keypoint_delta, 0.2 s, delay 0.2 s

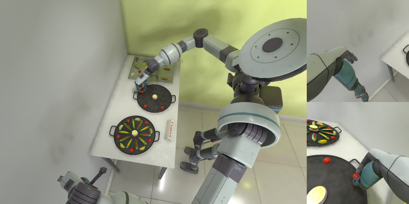R -73 1016 824, 3 99 -12, -94 -1 -34, 8, tips 22 36 153, 24 74 155, 9 54 84. L -301 775 70, 0 100 0, 93 0 -37, 119, tips 21 13 152, 30 -130 154, 6 -130 154. Base. Camera 1925, 3 82 57, 100 -3 0

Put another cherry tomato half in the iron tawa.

R499521501492500497506500502t500507499i501493498m500500501 L500500500 B500500500
